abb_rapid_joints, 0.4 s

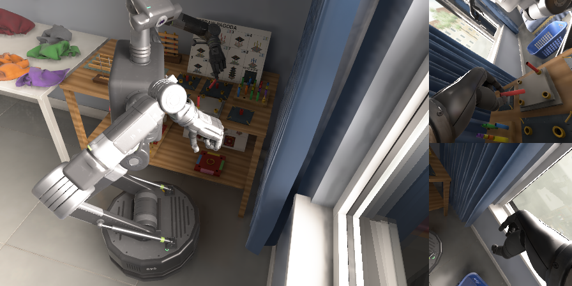R joints 80 121 -23 141 123 -82 28, 206 -336 1129, 0 0 -100, 100 9 0, 23, tips 15 20 125, 15 73 125, 7 44 74, -10 40 66, -22 39 59. L joints 28 93 -40 100 152 -69 -114, 346 364 903, 21 -35 -91, 12 94 -33, 1, tips 15 -34 124, 16 -57 126, 7 -44 68, -10 -41 60, -22 -40 55. Torso joints 249. Base. Camera 105 -950 1757, 14 70 -70, 99 -12 8
T_ROB_R: MoveAbsJ [80.0,121.2,-22.7,140.7,122.7,-82.0,28.2], vmax, fine, tool0;
T_ROB_R: g_MoveTo 23.3;
T_ROB_R: Set_thumb [14.7,20.1,124.8];
T_ROB_R: Set_index [15.2,73.3,125.5];
T_ROB_R: Set_middle [6.6,43.6,74.0];
T_ROB_R: Set_ring [-10.2,40.1,65.7];
T_ROB_R: Set_little [-21.6,39.2,59.3];
T_ROB_L: MoveAbsJ [28.3,93.4,-40.4,100.2,151.5,-68.7,-113.7], vmax, fine, tool0;
T_ROB_L: g_MoveTo 1.4;
T_ROB_L: Set_thumb [15.3,-34.3,124.4];
T_ROB_L: Set_index [16.2,-57.2,126.0];
T_ROB_L: Set_middle [6.6,-44.0,68.0];
T_ROB_L: Set_ring [-9.7,-41.4,60.0];
T_ROB_L: Set_little [-21.7,-40.4,54.9];
Set_torso [248.8];
Set_base [0.0,0.0,0.0];

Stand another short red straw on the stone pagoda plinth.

T_ROB_R: Set_thumb [14.6,20.2,124.8];
T_ROB_R: Set_index [15.1,73.7,125.4];
T_ROB_R: Set_middle [6.6,43.6,74.1];
T_ROB_R: Set_ring [-10.3,40.0,65.7];
T_ROB_R: Set_little [-21.3,39.2,59.3];
T_ROB_L: MoveAbsJ [30.0,95.7,-41.8,104.7,153.2,-64.8,-129.4], vmax, fine, tool0;
T_ROB_L: g_MoveTo 0.0;
T_ROB_L: Set_thumb [15.9,-40.1,122.4];
T_ROB_L: Set_index [16.9,-51.9,123.7];
T_ROB_L: Set_middle [6.6,-44.0,68.1];
T_ROB_L: Set_ring [-9.7,-41.5,59.8];
T_ROB_L: Set_little [-20.9,-40.5,54.6];
